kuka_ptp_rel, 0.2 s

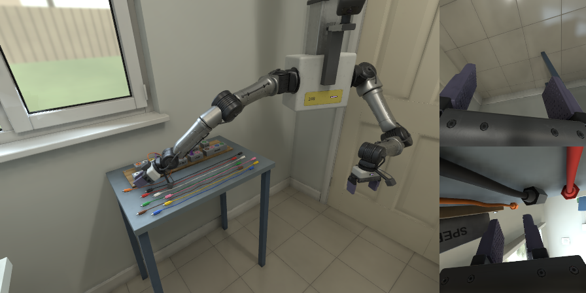R joints 86 52 147 51 48 -9 4, 287 -946 842, 2 -85 -52, 100 2 0, 30. L joints 40 13 -62 95 41 -102 64, 449 8 766, 0 0 -100, 0 -100 0, 94. Torso joints 313. Base. Camera 1133 -693 1371, -90 12 -43, 15 99 -5

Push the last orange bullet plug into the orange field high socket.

R: PTP_REL {A1 -1.99, A2 0.07, A3 -0.09, A4 -1.33, A5 -7.95, A6 0.67, A7 8.79}
R: GRIP(13.0)
L: PTP_REL {A1 0.03, A2 0.03, A3 0.01, A4 -0.04, A5 0.01, A6 0.02, A7 -0.05}
